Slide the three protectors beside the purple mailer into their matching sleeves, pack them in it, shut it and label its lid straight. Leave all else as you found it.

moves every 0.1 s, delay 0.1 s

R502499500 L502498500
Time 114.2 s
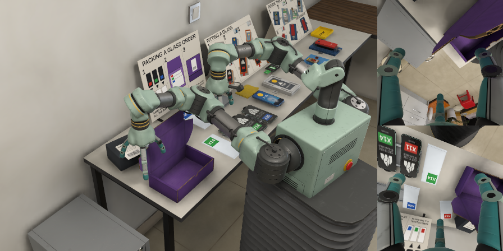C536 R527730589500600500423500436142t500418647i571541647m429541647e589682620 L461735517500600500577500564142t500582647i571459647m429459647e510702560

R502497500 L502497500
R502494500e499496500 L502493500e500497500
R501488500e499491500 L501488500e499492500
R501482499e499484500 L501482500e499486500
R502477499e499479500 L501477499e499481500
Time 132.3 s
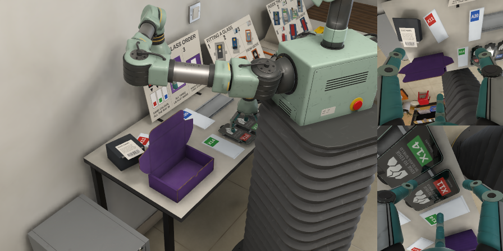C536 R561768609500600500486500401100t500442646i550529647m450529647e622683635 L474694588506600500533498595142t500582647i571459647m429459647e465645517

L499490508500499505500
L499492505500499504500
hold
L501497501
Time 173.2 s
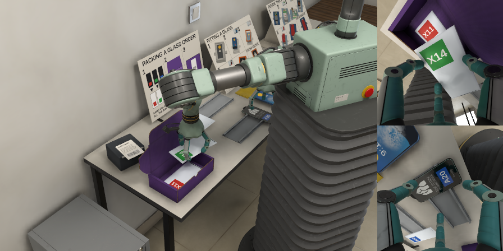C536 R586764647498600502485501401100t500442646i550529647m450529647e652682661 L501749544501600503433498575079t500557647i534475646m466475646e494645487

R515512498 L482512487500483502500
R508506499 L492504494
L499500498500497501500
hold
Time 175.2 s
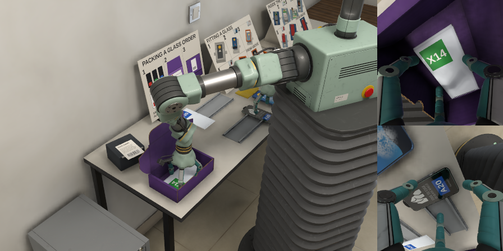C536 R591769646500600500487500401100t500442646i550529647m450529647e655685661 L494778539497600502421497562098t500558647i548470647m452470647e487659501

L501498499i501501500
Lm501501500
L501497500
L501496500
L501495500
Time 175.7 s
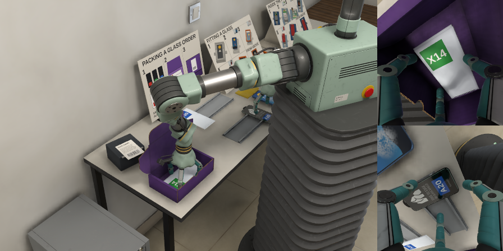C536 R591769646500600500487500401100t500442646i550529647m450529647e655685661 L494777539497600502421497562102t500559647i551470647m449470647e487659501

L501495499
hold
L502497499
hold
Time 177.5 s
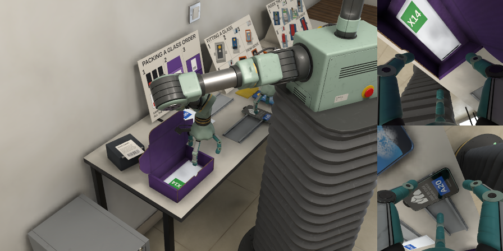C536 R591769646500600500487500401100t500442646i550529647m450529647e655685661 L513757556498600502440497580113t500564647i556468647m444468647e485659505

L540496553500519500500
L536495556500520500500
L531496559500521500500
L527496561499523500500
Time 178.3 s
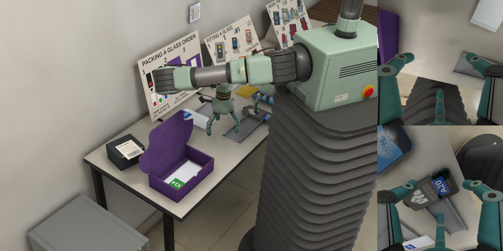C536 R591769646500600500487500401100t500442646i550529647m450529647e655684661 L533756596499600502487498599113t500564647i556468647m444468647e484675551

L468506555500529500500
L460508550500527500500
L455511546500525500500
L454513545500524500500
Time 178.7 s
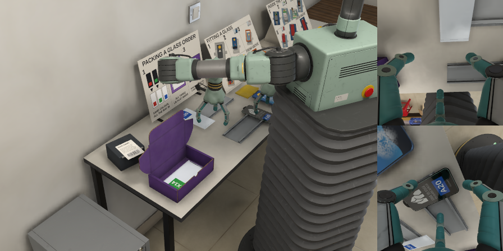C536 R591769646500600500487500401100t500442646i550529647m450529647e655685661 L524758616500600501522499598113t500564647i556468647m444468647e486672563

L456515545500523500500
L459517547500522500500
L463518549500521501500
L468518549501518501500
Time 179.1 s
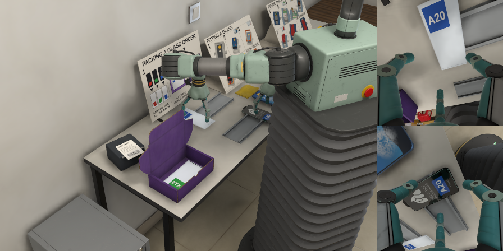C536 R591768646500600500487500401100t500442646i550529647m450529647e655684661 L508764631501600500547500588113t500564647i556468647m444468647e489673571

L479512535501513501500
L490505518
hold
hold
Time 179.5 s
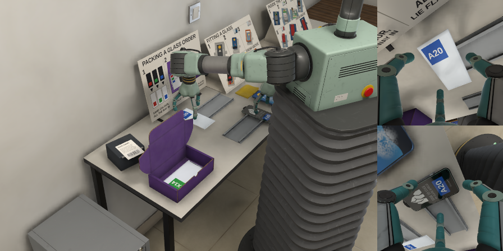C536 R591769646500600500487500401100t500442646i550529647m450529647e655684661 L499769645500600500562500579113t500564647i556468647m444468647e496676582

hold
R501512500 L502512497
R501524502 L503523495
R501528501 L503527495500499500500
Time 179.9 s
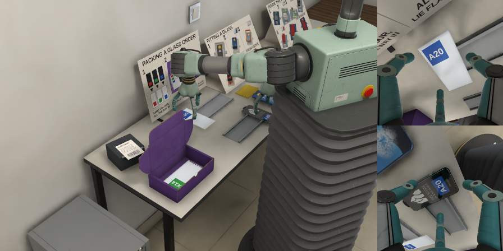C536 R590769646500600500487500401100t500442646i550529647m450529647e655685660 L499769645500600500562500579113t500564647i556468647m444468647e496677582

R501521501 L502520497
R501510499500500500500 L501510498
hold
R501500499
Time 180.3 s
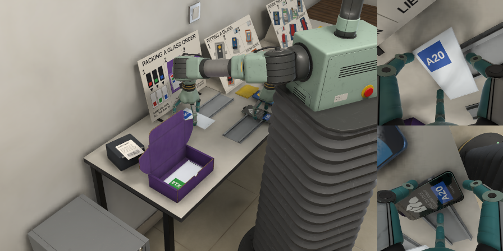C536 R590777647500600500487500401100t500442646i550529647m450529647e654690658 L499778644500600500561500579113t500564647i556468647m444468647e498682582

L501499499
Rt500506500i496498500m503498500 Lt500494500i496502500m504502500
Rt500514500i490494500m510494500 Lt500486500i490506500m511506500
Ri490494500 Li489506500
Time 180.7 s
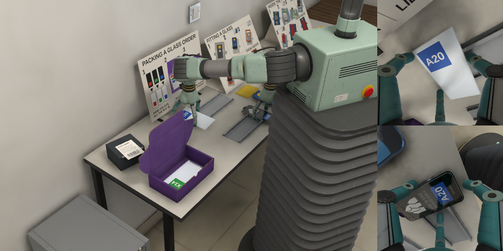C536 R590778647500600500487500401099t500443646i550529647m450529647e654691658 L499778643500600500561500579112t500564647i556468647m445468647e498682582

Rt500508500i490494500m510494500 Lt500492500i490506500m510506500
Rt500499500i499499500m502499500 Lt500497500i490506500m510506500
Rt500505499i493496499m508495499 Lt500498500i490506500m510506500
Rt500508499i490494499m510494499 Lt500508500i490506500m510506500
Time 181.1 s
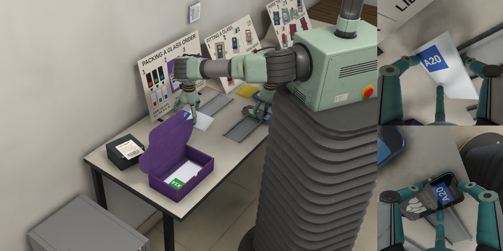C536 R590777646500600500487500401078t500454647i541523647m458524647e654690658 L499778643500600500561500579086t500552647i544474647m456475647e498682583

Rt500509499i489494498m511493498 Lt500504500i499501500m501501500
Rt500509499i489494498m512493498 Lt500499500i497502500m503502500
Lt500489499i491506498m509506498
Lt500488499i489507498m511507498
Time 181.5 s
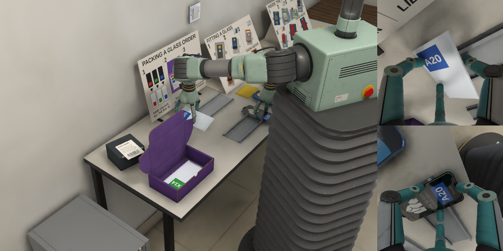C536 R590777646500600500487500401074t500456646i538521646m460524646e654690658 L499778643500600500561500579080t500556647i538478647m462478647e498682583

Lt500490499m511507498
L502500499t500489499i490507498m510507498
R502497500 L502498499t500489499i492506498m509507498
R502492500 L502494499t500489499i492506499
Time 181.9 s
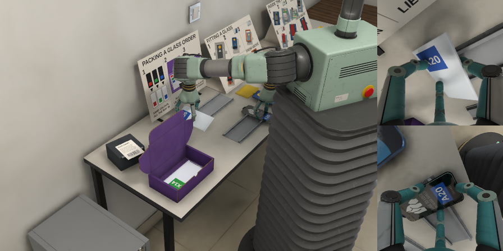C536 R590777647500600500487500401073t500456646i538521646m460524646e654690658 L499777644500600500561500579061t500547646i529482645m471482645e498682583

R501481500 L502484498t500490499i493506499m507506499
R501473499 L501475498500500500500t500491499i494505499m506505499
R501476499 L501476498t500493499i499502500m501502500
L501484499t500501501i512494503m488494503
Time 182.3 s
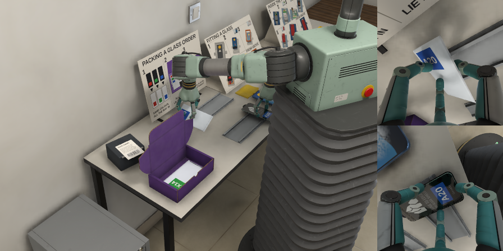C536 R590773647500600500487500401073t500456646i538521646m460524646e655687659 L499774644500600500561500579040t500536645i520488643m480488643e496679582

hold
R501498499
hold
hold
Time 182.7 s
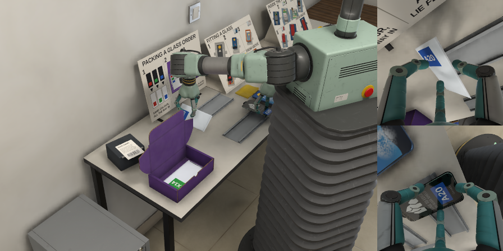C536 R591770647500600500487500401073t500456646i538521646m460524646e655685660 L499770644500600500561500579055t500536646i531483646m469483646e495677581

hold
R502499499
hold
hold
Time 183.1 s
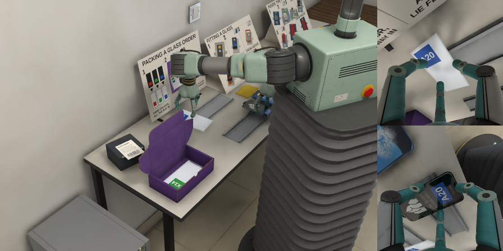C536 R590770647500600500487500401073t500456646i538521646m460524646e655685660 L499770644500600500561500579057t500537646i532482646m468482646e495677581

hold
Lt500503500i503498500m497498500
Lt500512500i510494500m490494500
Lt500520500i517490500m483490500
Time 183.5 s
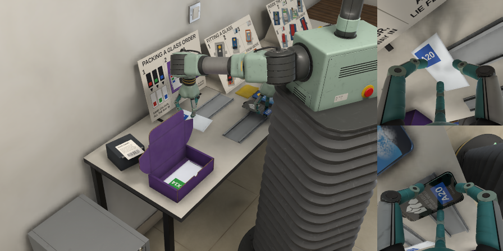C536 R591770647500600500487500401073t500456646i538521646m460524646e655685660 L499770644500600500561500579058t500537646i532482646m468482646e495677581

Lt500525500i521487500m479487500
hold
hold
Lt500503500m496498500
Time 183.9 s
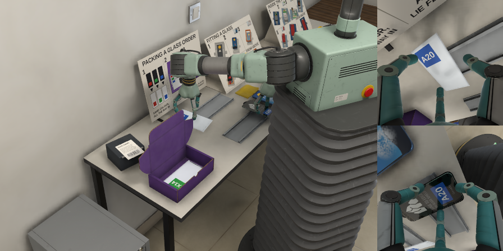C536 R591770647500600500487500401073t500456646i538521646m460524646e655686660 L499770644500600500561500579106t500562646i552470647m448470647e495677581

hold
Li501500500
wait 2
L499498495502499498500
L495497492505498496500
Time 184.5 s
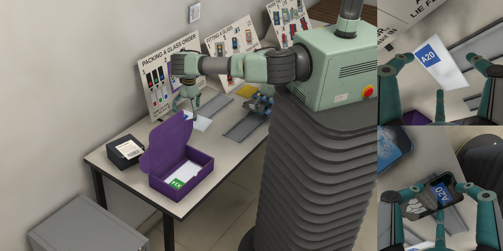C536 R591770647500600500487500401073t500456646i538521646m460524646e655686660 L499770644500600500561500579113t500565646i556468647m444468647e495677581

L492497488507497494500
L491497487508496494500
L491497487508496493500
L491497487508496493500
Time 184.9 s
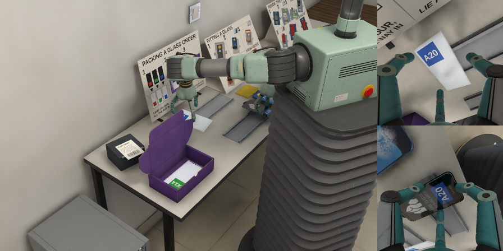C536 R591770647500600500487500401073t500456646i538521646m460524646e655686660 L497770641505600507559491581113t500565646i556468647m444468647e492678574

L494497491506497495500
hold
hold
hold
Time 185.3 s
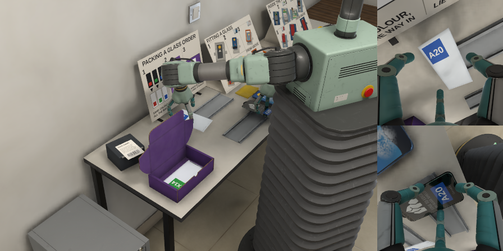C536 R591770646500600500487500401073t500456646i538521646m460524646e655686660 L495769638511598514555482582113t500565646i556468647m444468647e489678567

L503512500504500499500
L504525500506500498500
L505529500506500498500
L504521502
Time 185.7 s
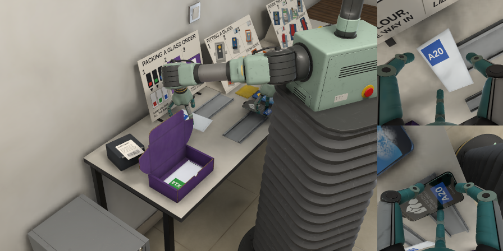C536 R591770647500600500487500401073t500456646i538521646m460524646e655686660 L495773638512598517554479581113t500565646i556468647m444468647e489681566

L503510502
hold
Lt500491500i493505500m508505500
Lt500487500i489507500m512507500
